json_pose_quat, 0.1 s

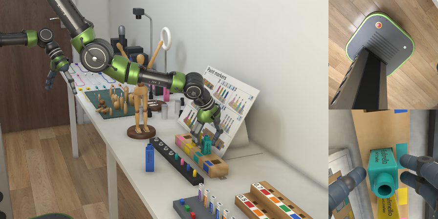R 603 -468 80, -5 1 -100, -99 11 5, 40, tips 0 -29 145, 12 27 146, -12 28 147. L 236 159 169, 0 0 -100, 57 -82 0, 126, tips 0 75 145, 12 -74 147, -12 -74 147. Base. Camera -174 -1576 697, 45 83 -34, 88 -47 1
{"right": {"position": [0.603, -0.468, 0.080], "rotation": [0.014, 0.666, -0.745, -0.019], "gripper": 0.040, "thumb": [0.000, -0.029, 0.145], "index": [0.012, 0.027, 0.146], "middle": [-0.012, 0.028, 0.147]}, "left": {"position": [0.236, 0.159, 0.169], "rotation": [0.002, -0.954, -0.300, 0.001], "gripper": 0.126, "thumb": [0.000, 0.075, 0.145], "index": [0.012, -0.074, 0.147], "middle": [-0.012, -0.074, 0.147]}, "base": [0.000, 0.000, 0.000]}

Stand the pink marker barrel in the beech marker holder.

{"right": {"position": [0.603, -0.468, 0.093], "gripper": 0.046, "thumb": [0.000, -0.032, 0.145], "index": [0.012, 0.031, 0.146], "middle": [-0.012, 0.031, 0.147]}, "left": {"rotation": [0.001, -0.954, -0.300, 0.001]}}
